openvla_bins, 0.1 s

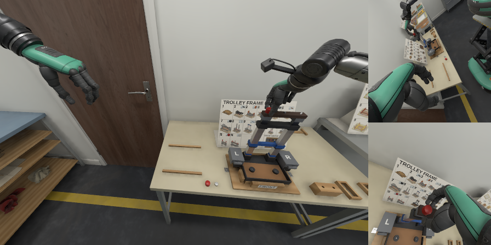R 334 -51 474, -1 79 62, 37 -57 73, 32, tips 14 24 124, 24 71 125, 6 70 125, -10 40 62, -22 39 56. L -299 -67 354, 1 78 62, -100 6 -6, 38, tips 15 -20 125, 24 -73 125, 7 -74 126, -10 -40 66, -21 -39 60. Base. Head 5 35. Camera 1376, -1 -79 -62

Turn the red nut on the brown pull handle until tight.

128 128 128 128 99 105 83 128 128 128 128 128 128 128 128 128 128 128 128 128 128 128 128 128 128 128 128 128 102 128 128 128 128 128 128 128 128 128 128 128 128 128 128 128 128 128 128 128 128
